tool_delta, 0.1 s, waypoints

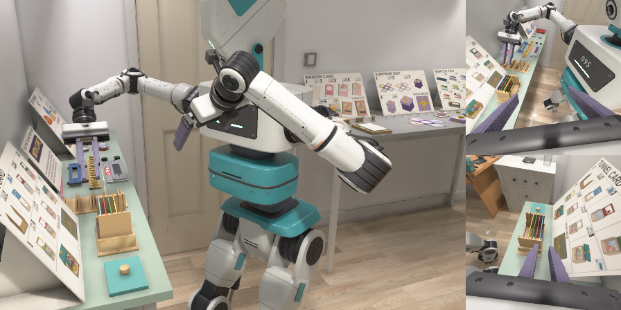R -407 427 1105, 24 72 -65, -94 0 -35, 26. L -70 258 950, -32 65 69, 79 -22 57, 128. Base. Camera 579, 0 31 95, 100 -1 0

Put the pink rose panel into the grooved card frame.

R454539455500500500500 L500500500500500500500 B500500500
